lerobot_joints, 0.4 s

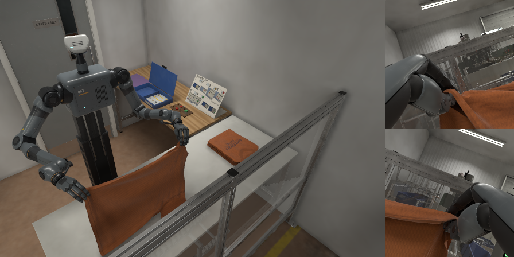R joints 3 48 -9 105 36 -12 27, 661 -323 1232, 66 35 -66, 71 -1 70, 0, tips 18 47 120, 24 58 125, 6 55 124, -13 51 121. L joints 8 13 7 109 48 -38 -12, 666 248 1233, 64 -43 -64, -71 1 -71, 0, tips 16 -44 121, 24 -56 126, 6 -53 125, -13 -48 121. Torso joints 909. Base. Camera 1533 -473 2195, -58 54 -60, 67 74 2
{"right_j1.pos": 3.1, "right_j2.pos": 47.6, "right_j3.pos": -9.5, "right_j4.pos": 104.8, "right_j5.pos": 36.2, "right_j6.pos": -12.2, "right_j7.pos": 26.6, "right_grip.pos": 0, "right_thumb_x.pos": 17.6, "right_thumb_y.pos": 46.8, "right_thumb_z.pos": 120.1, "right_index_x.pos": 24.5, "right_index_y.pos": 58.1, "right_index_z.pos": 125.1, "right_middle_x.pos": 5.6, "right_middle_y.pos": 55.4, "right_middle_z.pos": 124.1, "right_ring_x.pos": -12.9, "right_ring_y.pos": 50.7, "right_ring_z.pos": 121.0, "left_j1.pos": 7.8, "left_j2.pos": 13.3, "left_j3.pos": 6.6, "left_j4.pos": 109.0, "left_j5.pos": 47.6, "left_j6.pos": -37.6, "left_j7.pos": -12.2, "left_grip.pos": 0, "left_thumb_x.pos": 16.4, "left_thumb_y.pos": -43.5, "left_thumb_z.pos": 121.0, "left_index_x.pos": 24.3, "left_index_y.pos": -56.3, "left_index_z.pos": 125.5, "left_middle_x.pos": 5.6, "left_middle_y.pos": -53.4, "left_middle_z.pos": 124.9, "left_ring_x.pos": -12.6, "left_ring_y.pos": -47.5, "left_ring_z.pos": 120.8, "t1.pos": 909.2, "forward.pos": 0.0, "left.pos": 0.0, "turn_left.pos": 0.0}

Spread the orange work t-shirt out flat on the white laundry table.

{"right_j1.pos": -6.3, "right_j2.pos": 46.8, "right_j3.pos": -7.9, "right_j4.pos": 110.2, "right_j5.pos": 34.3, "right_j6.pos": -11.8, "right_j7.pos": 26.6, "right_grip.pos": 0, "right_thumb_x.pos": 21.0, "right_thumb_y.pos": 68.9, "right_thumb_z.pos": 108.0, "right_index_x.pos": 22.5, "right_index_y.pos": 36.2, "right_index_z.pos": 115.2, "right_middle_x.pos": 5.6, "right_middle_y.pos": 45.5, "right_middle_z.pos": 119.2, "right_ring_x.pos": -13.0, "right_ring_y.pos": 50.6, "right_ring_z.pos": 121.0, "left_j1.pos": -1.3, "left_j2.pos": 12.6, "left_j3.pos": 5.6, "left_j4.pos": 114.4, "left_j5.pos": 49.1, "left_j6.pos": -37.2, "left_j7.pos": -13.3, "left_grip.pos": 0, "left_thumb_x.pos": 21.4, "left_thumb_y.pos": -68.8, "left_thumb_z.pos": 107.6, "left_index_x.pos": 22.3, "left_index_y.pos": -32.8, "left_index_z.pos": 114.6, "left_middle_x.pos": 5.6, "left_middle_y.pos": -43.4, "left_middle_z.pos": 119.5, "left_ring_x.pos": -12.8, "left_ring_y.pos": -47.3, "left_ring_z.pos": 120.7, "t1.pos": 909.2, "forward.pos": 0.0, "left.pos": 0.0, "turn_left.pos": 0.0}
